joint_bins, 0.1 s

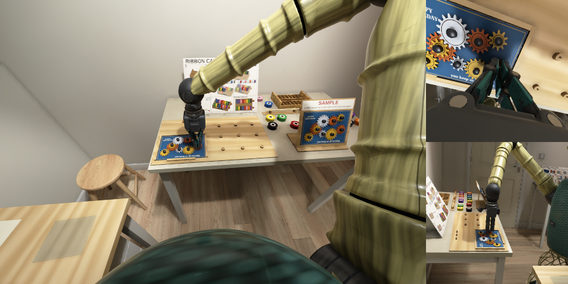R joints 138 21 44 119 -54 -54 72, 603 -33 845, -1 0 -100, -10 -99 1, 6. Torso joints 449. Camera 130 -15 1300, 70 -13 -70, -19 -98 0

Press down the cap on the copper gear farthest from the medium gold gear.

128 128 128 128 128 128 128 0 128
